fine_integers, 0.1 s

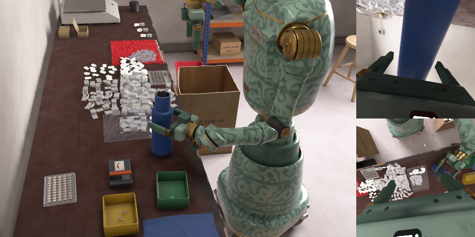R 408 52 385, 0 0 -100, 0 100 0, 110. L 541 201 157, 72 -70 0, 70 72 0, 110. Camera 715 1370 931, -16 -82 -55, -98 18 3
40841,5194,38505,-5,-31396,-5,11000,54076,20081,15729,6043,14873,-6063,10961

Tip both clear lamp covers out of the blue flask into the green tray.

40816,5241,38523,-5,-31406,-1,11000,51571,22550,16374,6046,14860,-6068,10961
